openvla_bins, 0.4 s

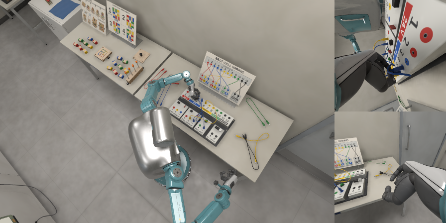R 378 379 1241, -10 -34 93, 95 -31 -1, 9, tips 17 30 106, 18 64 108, 6 44 74. L 276 -123 1633, 82 43 37, 31 -89 33, 0, tips 17 -40 105, 19 -55 106, 7 -44 65. Base. Camera 2387, -13 -39 -91

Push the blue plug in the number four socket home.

128 128 128 128 128 128 24 128 128 128 128 128 128 128 128 128 128 129 131 128 128 128 0 128 128 128 128 128 128 128 127 128 128 128 128
